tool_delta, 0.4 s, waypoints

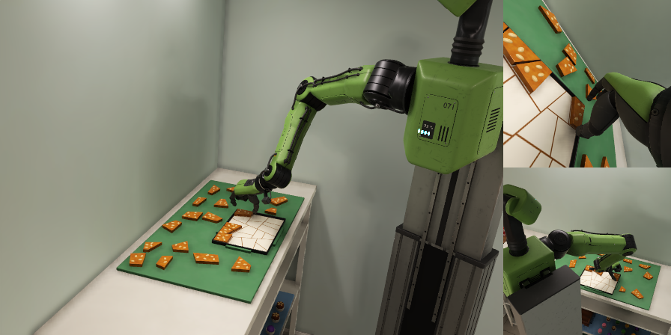R 26 725 1505, 3 90 43, -92 -14 36, 41, tips 13 8 124, 15 84 126, 6 44 67, -10 41 60. Base. Camera 1618, 3 36 93, 100 -7 0

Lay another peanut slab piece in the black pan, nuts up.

R490503471492493498502t502499500i500502500m500499507r500499505
